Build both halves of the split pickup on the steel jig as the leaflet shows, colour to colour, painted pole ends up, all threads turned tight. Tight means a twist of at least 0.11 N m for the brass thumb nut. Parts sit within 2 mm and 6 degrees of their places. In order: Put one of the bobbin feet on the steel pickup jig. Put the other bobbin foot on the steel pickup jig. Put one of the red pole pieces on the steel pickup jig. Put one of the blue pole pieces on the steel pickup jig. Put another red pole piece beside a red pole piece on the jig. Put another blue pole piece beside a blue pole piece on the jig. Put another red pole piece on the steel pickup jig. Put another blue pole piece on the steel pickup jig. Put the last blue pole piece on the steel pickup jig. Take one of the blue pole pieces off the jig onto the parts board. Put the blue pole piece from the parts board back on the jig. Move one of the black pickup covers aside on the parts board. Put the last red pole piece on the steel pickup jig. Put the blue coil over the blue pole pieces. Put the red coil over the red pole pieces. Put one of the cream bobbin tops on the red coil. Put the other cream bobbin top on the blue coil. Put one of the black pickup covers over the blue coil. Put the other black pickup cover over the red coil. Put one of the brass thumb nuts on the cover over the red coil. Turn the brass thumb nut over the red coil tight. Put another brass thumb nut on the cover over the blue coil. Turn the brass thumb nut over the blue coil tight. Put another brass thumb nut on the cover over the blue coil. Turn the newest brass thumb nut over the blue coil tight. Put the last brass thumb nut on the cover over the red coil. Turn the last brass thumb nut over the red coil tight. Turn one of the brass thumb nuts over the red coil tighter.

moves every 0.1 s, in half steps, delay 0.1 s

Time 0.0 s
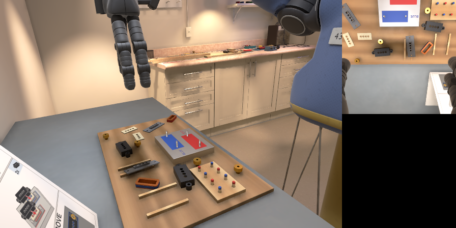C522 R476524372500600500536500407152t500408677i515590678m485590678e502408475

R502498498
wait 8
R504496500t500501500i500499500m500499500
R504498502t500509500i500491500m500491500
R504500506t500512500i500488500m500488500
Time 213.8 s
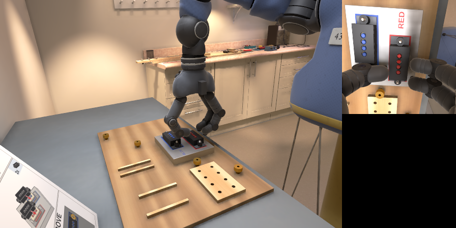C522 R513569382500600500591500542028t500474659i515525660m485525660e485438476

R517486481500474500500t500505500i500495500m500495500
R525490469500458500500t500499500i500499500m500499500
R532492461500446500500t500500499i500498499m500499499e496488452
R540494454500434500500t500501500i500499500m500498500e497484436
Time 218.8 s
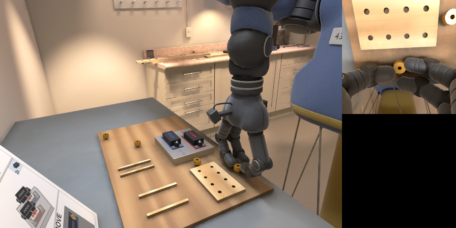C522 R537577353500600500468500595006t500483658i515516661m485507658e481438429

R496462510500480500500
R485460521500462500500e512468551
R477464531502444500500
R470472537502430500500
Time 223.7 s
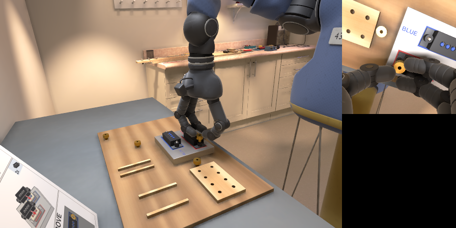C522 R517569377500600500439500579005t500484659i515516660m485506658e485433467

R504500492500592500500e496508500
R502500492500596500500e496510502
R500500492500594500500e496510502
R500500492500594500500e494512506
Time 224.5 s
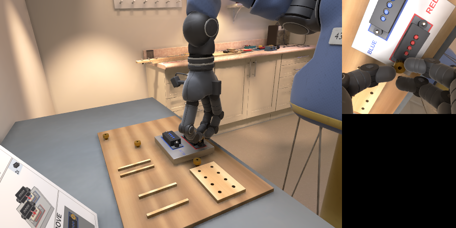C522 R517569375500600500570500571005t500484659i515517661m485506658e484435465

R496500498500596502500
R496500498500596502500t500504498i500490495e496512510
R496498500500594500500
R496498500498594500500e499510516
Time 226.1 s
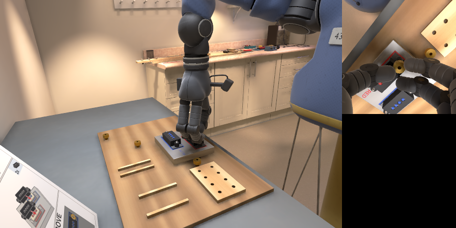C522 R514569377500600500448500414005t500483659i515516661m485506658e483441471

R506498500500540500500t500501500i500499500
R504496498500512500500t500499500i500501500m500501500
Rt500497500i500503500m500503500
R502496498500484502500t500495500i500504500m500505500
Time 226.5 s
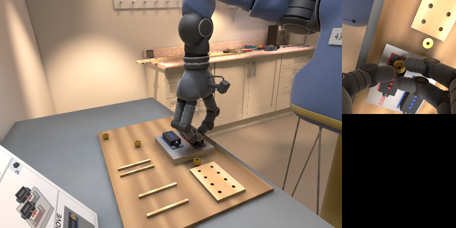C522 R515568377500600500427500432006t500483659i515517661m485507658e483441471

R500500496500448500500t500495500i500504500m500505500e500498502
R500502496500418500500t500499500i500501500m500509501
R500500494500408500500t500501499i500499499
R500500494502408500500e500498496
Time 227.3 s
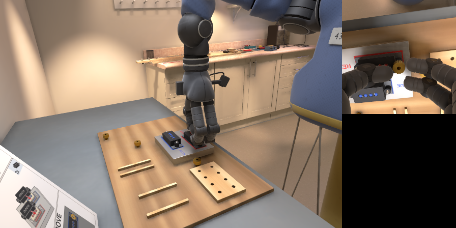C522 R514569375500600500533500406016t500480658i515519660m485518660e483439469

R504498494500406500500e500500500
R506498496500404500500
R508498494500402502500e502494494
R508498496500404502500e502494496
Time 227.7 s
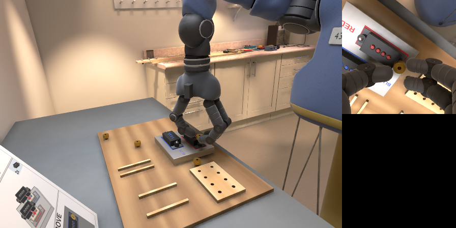C522 R515569374500600500588500453016t500480658i515519660m485518660e483438467

R508496496500404500500e502496500
R508496498500404500500e502498504
R508498500500406500500e502500504
R508498502502406500500e500500506
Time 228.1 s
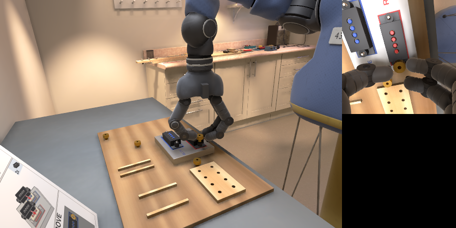C522 R516569374500600500597500525016t500480658i515519660m485518660e483436466

R508498502502408500500e500500504
R506498502500408500500e504496506
R506498502500408500500
R506498504500408500500
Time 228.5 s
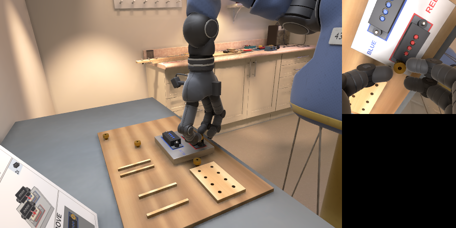C522 R517569375500600500557500582016t500480658i515519660m485518660e484435465

R504498504500408500500e502500510
R504498504500406500500
R502496504500406500500
R502496504500408500500e503500512
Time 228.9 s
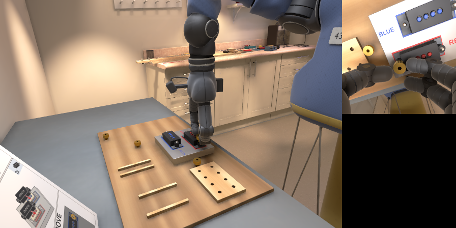C522 R518569376500600500489500599016t500480658i515519660m485518660e484434466

R500498504500408500500
R500498502500408502500e504498508
R498498502500408502500
R498496502502408500500e502498508
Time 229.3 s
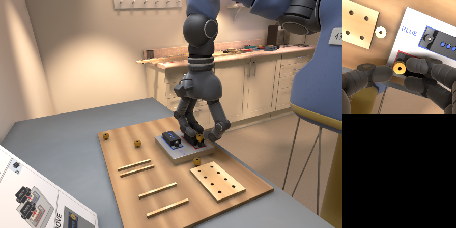C522 R517569377500600500427500568016t500480658i515519660m485518660e485434467

R498498502502408500500
R498498502500408500500e502500508
R496500500500408500500
R496500498500416500500t500505500i500495500m500495500
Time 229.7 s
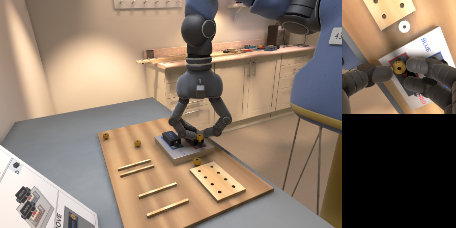C522 R516569378500600500400500504016t500480658i515519660m485518660e486433468

R500502498500450500500e502500504
Rt500499500i500495500m500495500
Rt500499500i500500499m500495500
Rt500499500i500500499m500495500
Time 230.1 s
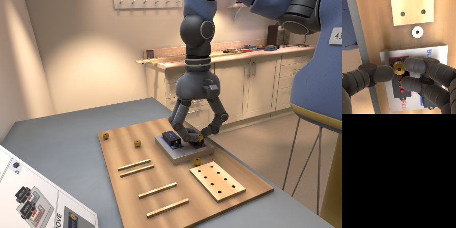C522 R515570377500600500404500473011t500481659i515516660m485513660e486432468

Rm500495500
Rt500501500m500500499
R504498500500510500500t500503498i500498499m500500499
R506498500500544500500t500506497i500495498m500498498
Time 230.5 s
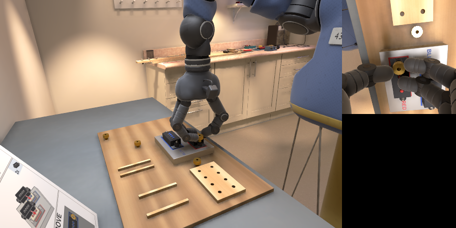C522 R515570377500600500403500475010t500481659i515516660m485509660e486432468

R506498498500576500500t500509496i500493497m500495497
R506498498500590500500t500509496i500492496m500494497e498508502
R506498496500592500500i500491496
R506498496500594500500t500510495i500489496m500496499
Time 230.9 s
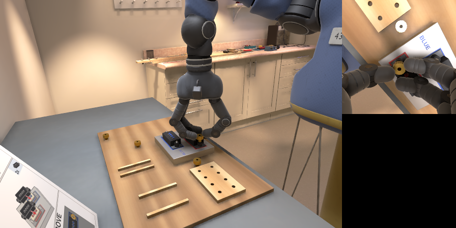C522 R516570377500600500405500531005t500483658i515516660m485505657e485433468

R506500496500594500500t500510495i500488495e496508502
R504500496500592500500t500511495m500497500
R504500494500592500500e498506500
R504500494500592500500
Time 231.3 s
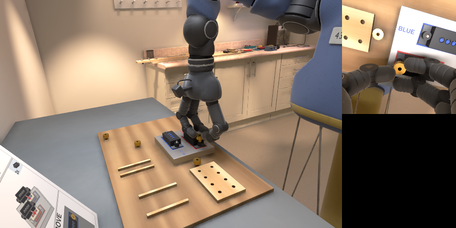C522 R517570377500600500448500586003t500484658i515516660m485501656e485434467

R504500496500592500500
R502500496500594500500e496510502
R502500496500594500500
R502500496500592500500e498508502
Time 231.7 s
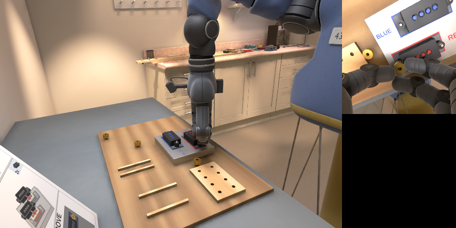C522 R517569375500600500517500599002t500484659i515517661m485501656e484435466

R500500496500592500500
R500500496500592500500e496510504
R500500496500594500500
R500500496500592500500t500510494i500487493e496510506
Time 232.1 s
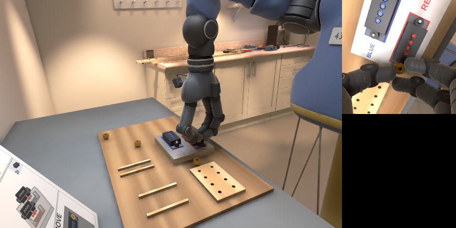C522 R517569374500600500583500556002t500484659i515517661m485501656e483436465

R500500498500594500500
R500500498500596502500e496512508
R500500498500596502500e498508506
R500500500500596500500
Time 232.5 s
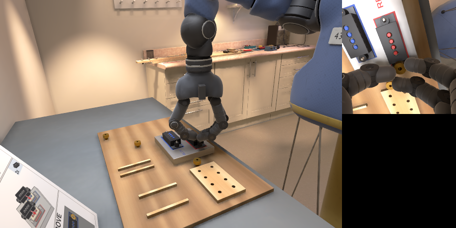C522 R516570374500600500600500496002t500484659i515517661m485501656e483437466

R500500500498598500500e497512514
R500500500498596500500
R500500500500596500500e498512510
R500500500500596500500
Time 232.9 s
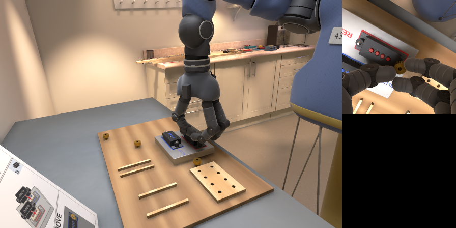C522 R515570375500600500571500430002t500484659i515517661m485501656e483439467

R502500500500594500500e497512512
R502500502500594500500
R502500502500592500500e500508510
R504500502500592502500
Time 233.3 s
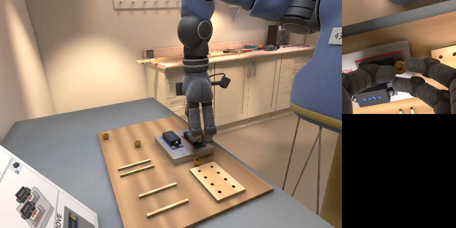C522 R514570376500600500507500400002t500484659i515517661m485501656e482440469

R504500502500592502500
R504500500500592500500e498510510
R504500500500590500500t500508496i500489495
R504498498500558500500t500503499i500496498
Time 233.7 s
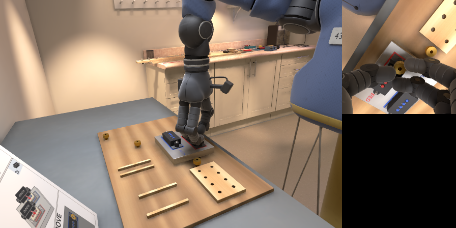C522 R515570377500600500440500420002t500484659i515516661m485501656e482441470

R502498498500520500500t500499500i500501500m500501500
R500496498t500498500i500502500m500502500
R500496496500494500500t500497500i500504500m500504500
R502496496500464500500t500496499i500505500m500505500e502496504
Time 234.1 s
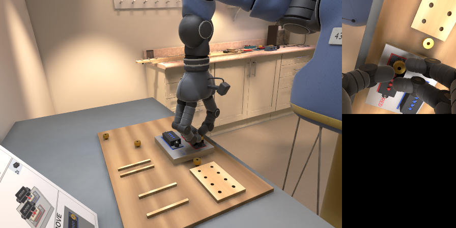C522 R515569377500600500428500431006t500482659i515518661m485502656e482442471

R500496496500428500500t500496499i500503499m500513502
R500496494500410500500t500498499i500499499m500513503e502496500
R502496494500408500500t500501500m500511503
R502496492500408500500e502496498
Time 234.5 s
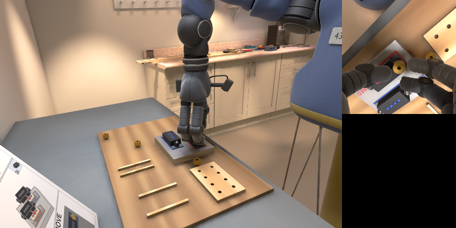C522 R514569376500600500474500404017t500478658i515520660m485514658e482441470

R502498494500408500500e502500496
R502498494500406502500i500499500m500501501
R504498494500406502500e500498496
R506498494502406500500
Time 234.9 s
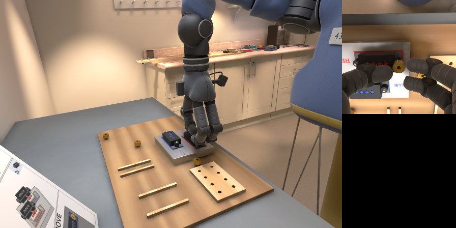C522 R514569375500600500544500410016t500479658i515519660m485518660e483440469

R506498494502404500500e500496496
R506498496500404500500
R508498496500404500500e502496502
R508498498500404500500e502494500
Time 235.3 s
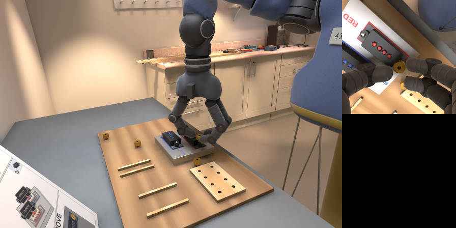C522 R515569374500600500593500462016t500480658i515519660m485518660e483438467

R508496498500404500500e502496500
R508496498500404500500e502498502
R508498500500404500500e502500504
R508498502500408500500e502500504
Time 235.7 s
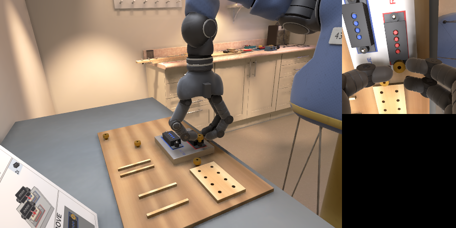C522 R516569374500600500594500535016t500480658i515519660m485518660e483436465

R508498502500408502500e502500506
R506498502500408502500e502500506
R506498504500408500500
R504498504502408500500e499500512
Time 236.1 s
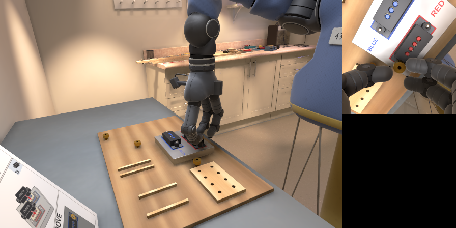C522 R517569375500600500548500588016t500480658i515519660m485518660e484435465

R504498504502406500500
R504498504500406500500e504498510
R502498504500408500500
R500496504500408500500e503498512
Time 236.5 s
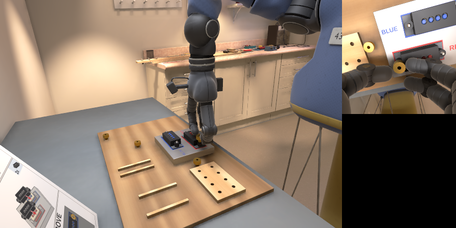C522 R518569376500600500479500598016t500480658i515519660m485518660e484434466

R498496502500408500500
R498498502500408500500
R500500504502408500500e502500508
R498498502500408500500
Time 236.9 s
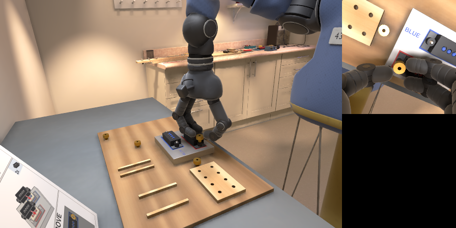C522 R517569377500600500415500553016t500480658i515519660m485518660e485434468

R498496500500408500500e504498508
R498498500500408500500
R498500500500408500500t500502500i500499500m500498500e502500504
R498502500500436500500t500505500i500495500m500495500
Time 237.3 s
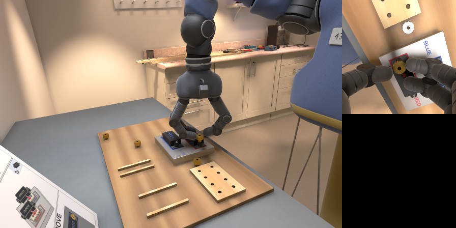C522 R516569378500600500401500485016t500480658i515518660m485518660e486433468

R500500498500474502500t500505500m500495500
R502500498t500499500i500495500m500495500
Ri500501500m500495500
Rm500495500
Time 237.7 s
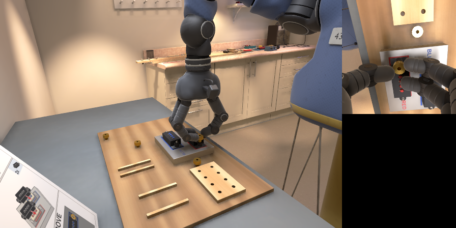C522 R515570377500600500404500473010t500481659i515516661m485513660e486432468

Rm500495500
Rt500503499i500496499m500499499
Rt500508497i500493497m500497497
R504498498500512500500t500511494i500490495m500495495
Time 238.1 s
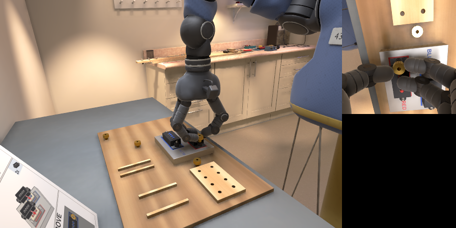C522 R515570377500600500404500474008t500482658i515516660m485508660e486433468

R506498498500548500500
R506498498500580500500t500510495i500489495m500496498e498506504
R508498498500590500500i500488495
R508498498500592500500t500510495
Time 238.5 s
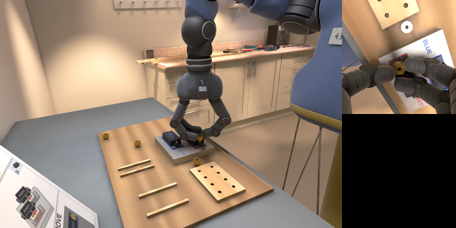C522 R516570377500600500401500516004t500483658i515516660m485503655e485433468

R506498496500592500500t500510495i500487495m500498501e496508506
R506498496500594500500
R506498496500594500500e498506502
R504500494500592500500
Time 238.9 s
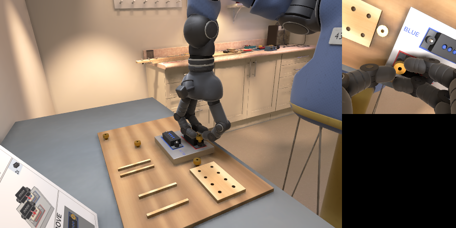C522 R517570377500600500436500577002t500484659i515516661m485501656e485434467

R504500494500592500500e496508502
R504500494498592500500
R504498496500592500500e498506502
R502498496500594500500
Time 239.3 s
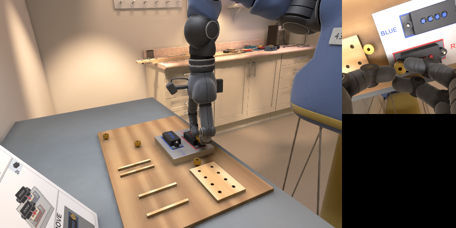C522 R518570376500600500501500600002t500484659i515516661m485501656e484435466

R502498494500592500500e496508502
R502498496500592500500
R502500496500594500500e498508502
R500498496500596500500
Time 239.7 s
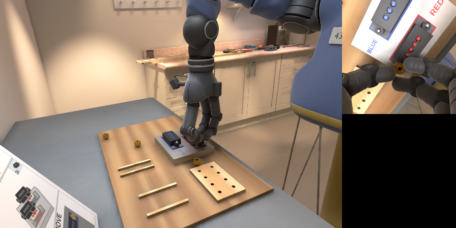C522 R517570375500600500566500575002t500484659i515515661m485501656e483436465

R500498496500596500500
R500498496500596500500e496510504
R500498498500596500500
R500498498500596500500t500510494i500487493m500500499e500506506
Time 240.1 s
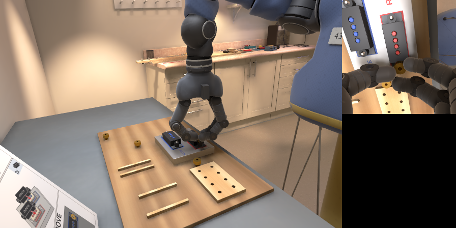C522 R516570374500600500599500511002t500484659i515515661m485501656e483437466

R500498498500596500500
R500498500500598500500
R500498500500596500500e498512510
R500498500500596500500
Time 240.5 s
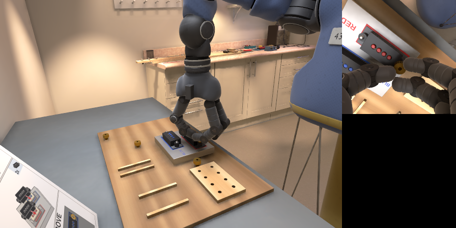C522 R515570375500600500575500434002t500484659i515515661m485501655e483439467

R500498500500596500500e497510512
R500498502500594500500
R502498502500592500500e499508514
R502498502500592500500
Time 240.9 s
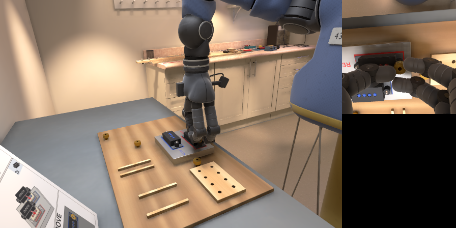C522 R514570376500600500513500401002t500484659i515515661m485501655e482440468

R502498502498594500500e499512516
R504498502498594500500
R504498502500594500500e500506510
R504498500500584500500t500507496i500491495
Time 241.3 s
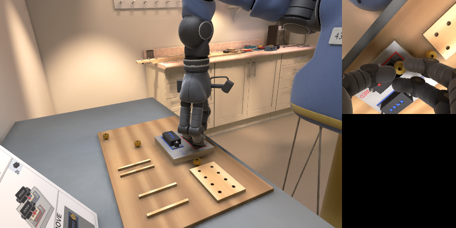C522 R515570377500600500444500417001t500484659i515515661m485501655e482441470

R502496498500548500500t500502499i500497499
R502496498498516500500t500499500i500501500m500501500
R502494498t500498500i500502500m500503500
R502494498500490500500t500497500i500504500m500504500
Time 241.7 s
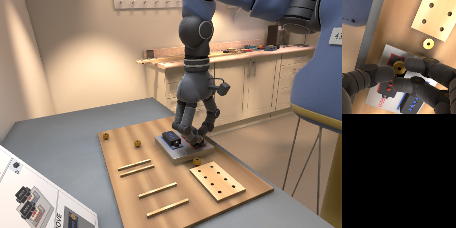C522 R515570377500600500427500432004t500482659i515516661m485501655e482442471

R500496496500456500500t500496500i500504500m500506501e502496502
R500496494500422500500t500496500i500503500m500513503
R500496494500408500500t500499500i500500499m500512504
R500498494500406500500t500501500m500510503e502498498
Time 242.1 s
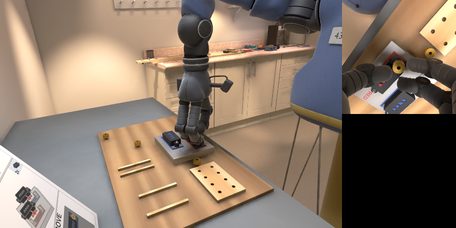C522 R514569376500600500460500408015t500478659i515520661m485511657e482441470

R502498494500408502500
R504496494500408502500
R504498494502408500500m500501501e500498496
R504498494502406500500
